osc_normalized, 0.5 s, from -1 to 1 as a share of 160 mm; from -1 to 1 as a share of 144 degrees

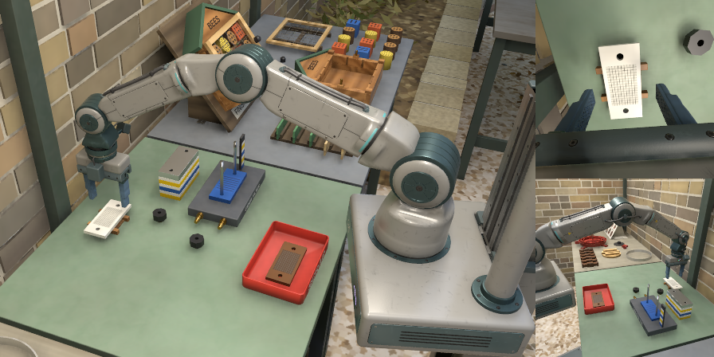R 722 -161 74, 0 1 -100, -96 26 1, 75. Base. Camera 339 897 944, 1 -80 -60, -100 -5 5

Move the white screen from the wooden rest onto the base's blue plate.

[0.011, -0.010, -0.074, 0.000, 0.000, 0.000, -0.36, 0.000, 0.000, 0.000]
